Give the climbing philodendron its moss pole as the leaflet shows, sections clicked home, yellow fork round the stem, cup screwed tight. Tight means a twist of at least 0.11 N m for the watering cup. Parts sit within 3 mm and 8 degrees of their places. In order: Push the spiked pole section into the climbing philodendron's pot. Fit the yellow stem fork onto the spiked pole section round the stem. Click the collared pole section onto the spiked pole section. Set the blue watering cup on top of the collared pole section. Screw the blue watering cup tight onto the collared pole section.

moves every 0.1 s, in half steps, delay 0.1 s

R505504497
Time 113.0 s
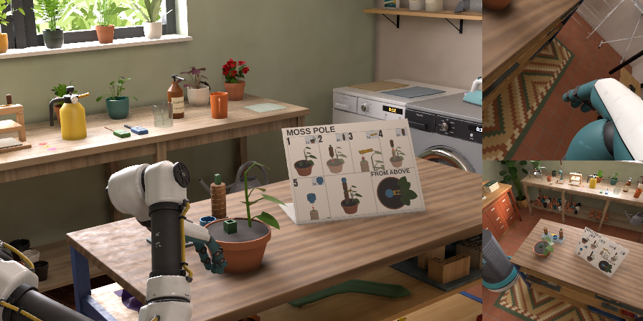C516 R471640554500600500577500564096t515488623i521606624m504606625r487607622l472604602e465646480

hold
Ri501500500r500489501l500498501
Ri502500500m501500500r500458494l502476507
R504502499m502500500r502436467l506446496
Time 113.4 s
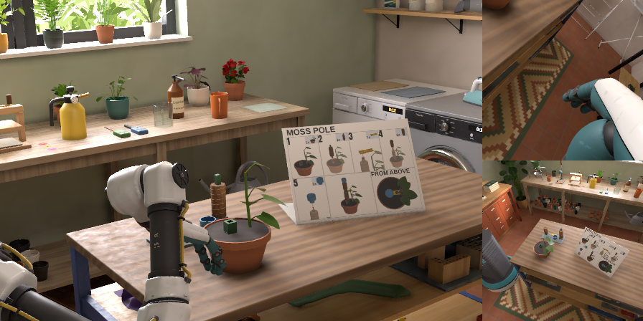C516 R470640553501600500577500564096t515488623i522605624m504606625r487600622l472603603e465646479

Rm502500500r503448447l507438468
Ri501500500r502475456l504461454
Rl502488462
hold
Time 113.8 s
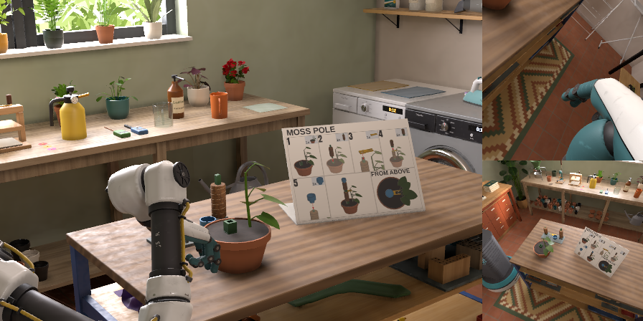C516 R471640554501600500577500564096t515488623i524605624m506606625r490539571l478539565e465646480

Rr500501495l501501494
R503496498r500500498l500500498
R502482496r500500498e504488519
R502464496r500500498e500470517
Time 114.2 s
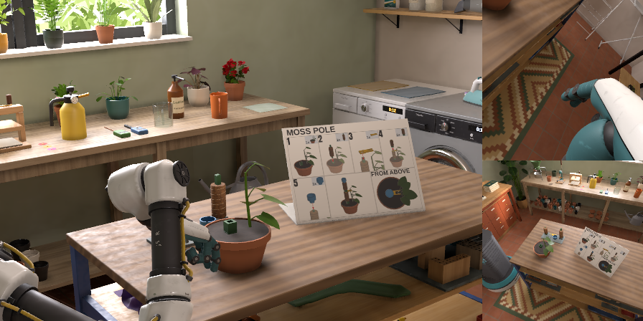C516 R471638554500600500576500564096t515488623i524605624m506606625r490539568l479539560e465645480

R502454496r500500498e498460518
R505454497500500500500r500501499e499462523
R506460498r500501499e499466520
R506470501e495468513
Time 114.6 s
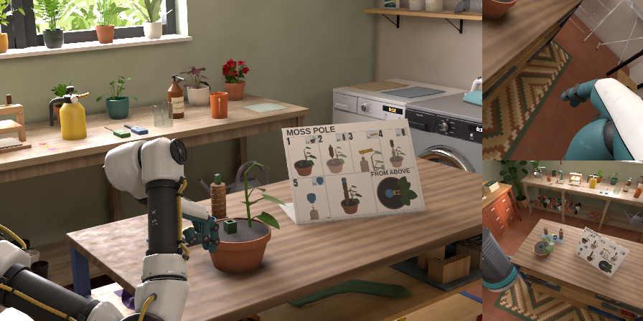C516 R470628553501600500577499564096t515488623i524605624m506606625r490540567l478539560e464638481

R506488501e497480510
Re501496512
hold
hold
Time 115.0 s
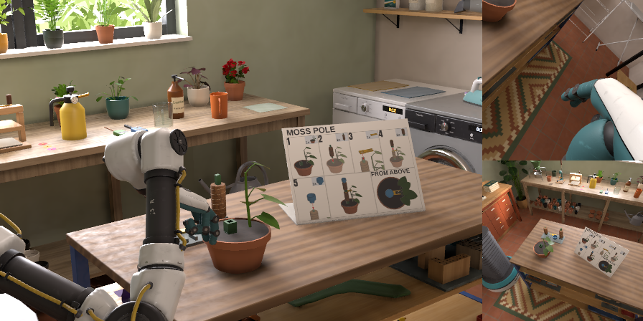C516 R471626554501600500576499564096t515488623i524605624m506606625r490540566l478539560e463633480

hold
hold
B501502500
B502507500
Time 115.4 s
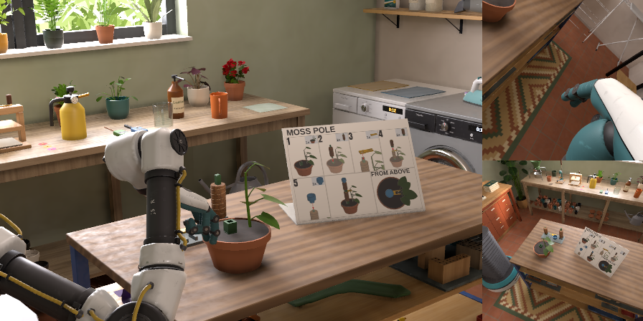C516 R471626554501600500577499564096t515488623i524605624m506606625r490540566l478539560e463633481

B505514500
B507521501
B509528501
B511534500
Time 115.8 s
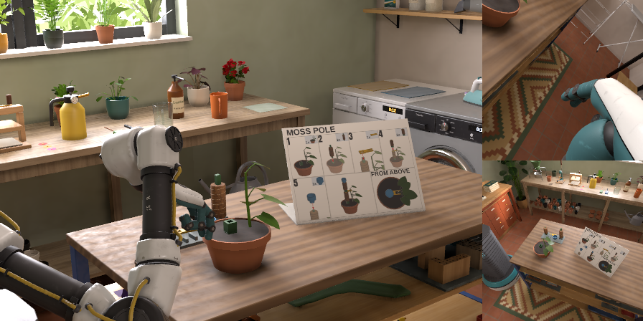C516 R467626563501600500576499565096t515488623i524605624m506606625r490540566l478539560e460633491

B513540500
B514546500
B516551500
B518555500
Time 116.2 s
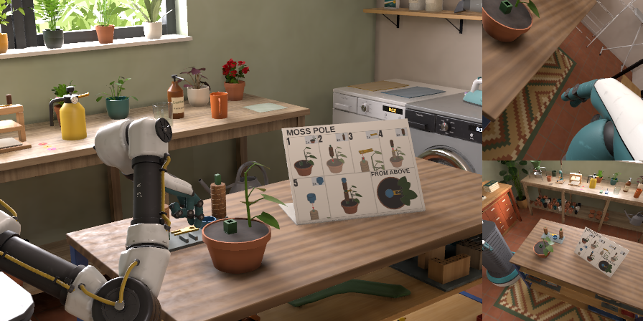C516 R459625580501600501576499565096t515488623i524605624m506606625r490540566l478539560e452634510

B520560500
B522563500
B523565500
B522567501
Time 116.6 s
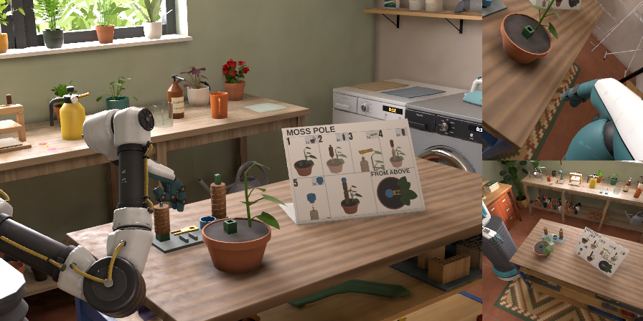C516 R450626603501600501576499565096t515488623i524605624m506606625r490540566l478539560e445636533

R501498512500500500500 B521568502
B521569503
B521568502
B520566502
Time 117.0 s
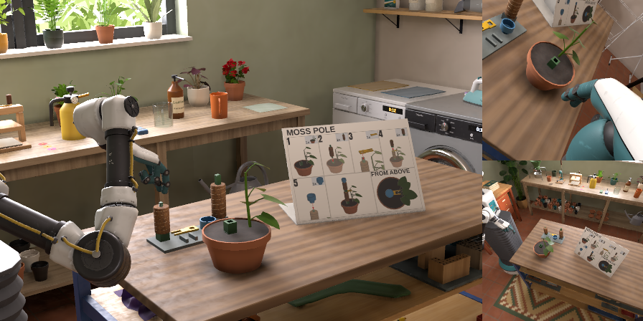C516 R437626637500600501576499565096t515488623i524605624m506606625r490540566l478539560e430636570

B520565502
B520562502
B520560501
B518555501
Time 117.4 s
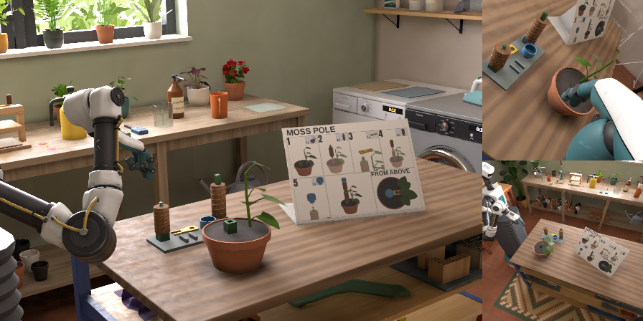C516 R426626664500600501575499566096t515488623i524605624m506606625r490540566l478539560e419636597

B516550501
B515545501
B513539501
B511533501
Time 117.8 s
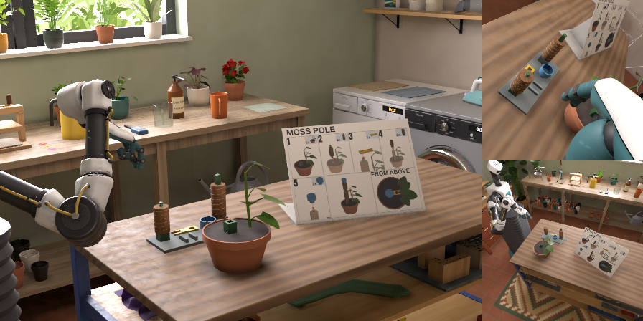C516 R418626682500600500575499566096t515488623i524605624m506606625r490540566l478539560e413635612

B509527501
B506520500
B504513500
hold
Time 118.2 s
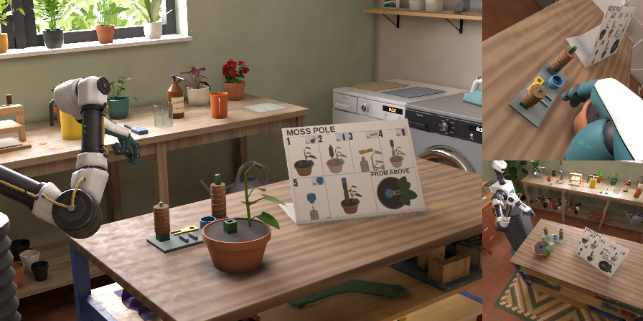C516 R413626693500600500575500566096t515488623i524605624m506606625r490540566l478539560e407635625

hold
hold
hold
hold
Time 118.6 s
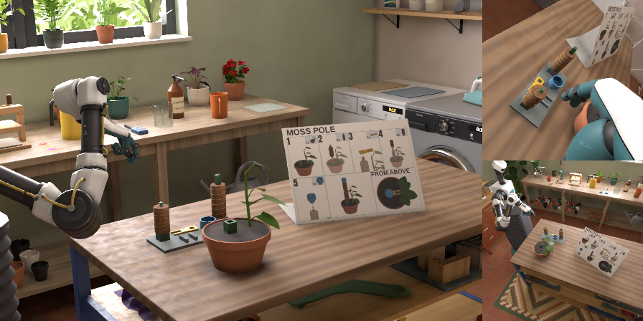C516 R414626692500600501575499566096t515488623i524605624m506606625r490540566l478539560e407635625

hold
hold
hold
R502500506
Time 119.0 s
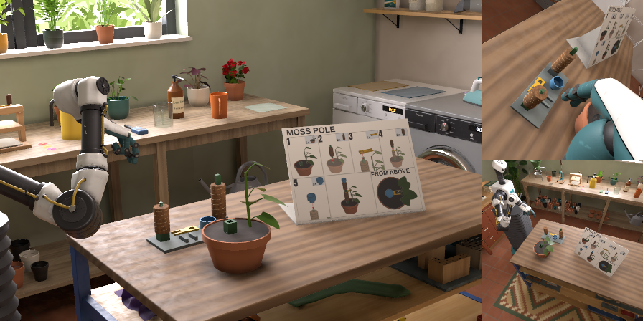C516 R413626693500600501575499566096t515488623i524605624m506606625r490540566l478539560e408636626

hold
R501500509
R501500509502502506500t500509501i500488501m500491500
R499496508505504521500t500512501i500485501m500488500
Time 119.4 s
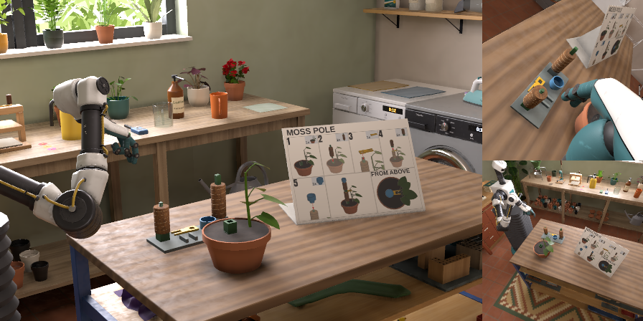C516 R413626693499600501575500566096t515489624i524603625m506605625r490540566l478539560e408636626

R496492508508506536500t500513501i500487500m500488500
R495488511511510551500t500512500i500491500m500488500
R492488513512512560500t500506500m500495500
R489484512512514562500t500506500m500495500
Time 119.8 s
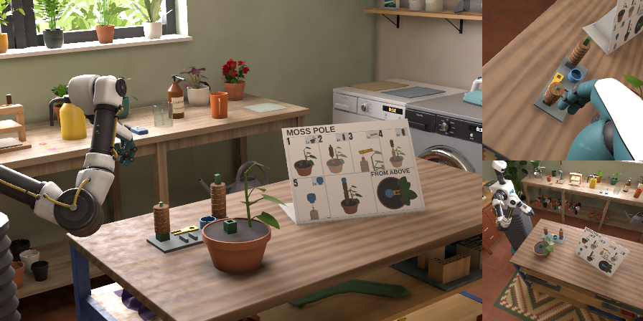C516 R411624694470595509576518562070t515504624i524588625m506590625r490540566l478539560e408635627

R489482512512514562500m500499500
R488482514510514564500t500513500i500495500m500494500r500500498l501500498
R489482515507512563500t500503500i500499500m500498500r501500500l501500500
R490480517506512564500t500498500i500501500r500500501
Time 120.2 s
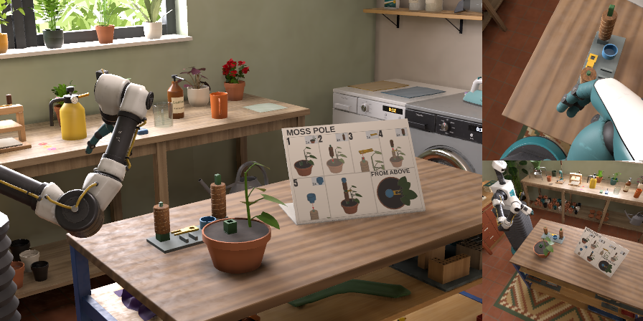C516 R406618696428566522564551558056t515514624i524583626m506585625r490540565l479539559e408638630

R491478519506510564500t500494500r500500501l500500501
R491478519504510565500
R492476520504508565500
R494476523504508565500
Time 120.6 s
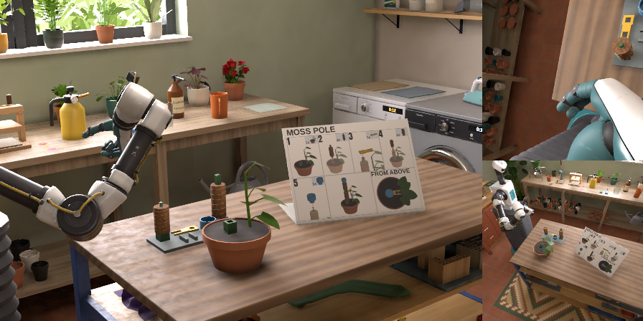C516 R403612699409530529542571556063t515508624i524586626m506586625r490540566l479539560e407641633

R497476527503506567500
R498474528500504566500
R499474530500504566500
R499474533500502566500
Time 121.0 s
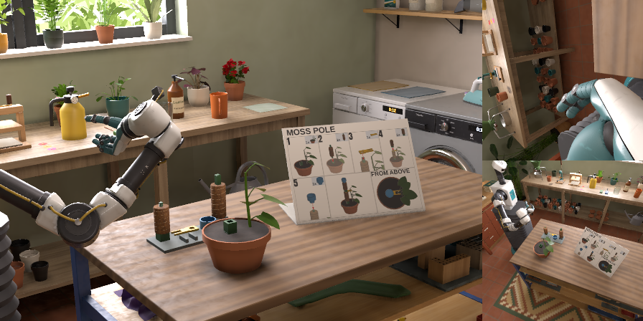C516 R401604704407484533506582556063t515508624i524586626m506586625r490540566l479539560e404648639

R500472532500500566500
R503470532500500566500
R505468535500500566500
R505468535500498566500
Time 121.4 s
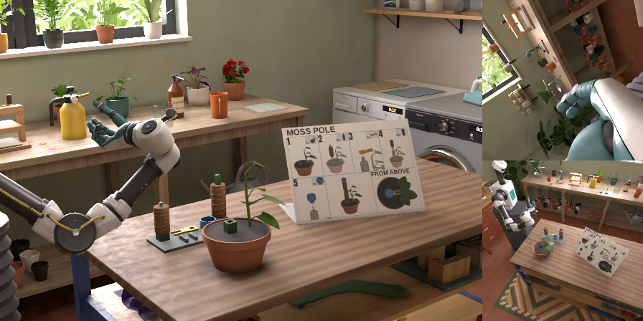C516 R402595711430437534462573557063t515508624i524586626m506586625r490540566l479539560e398658647

R507466534498496567500
R510466535497494566500
R511466534497492566500
R513466532497492566500
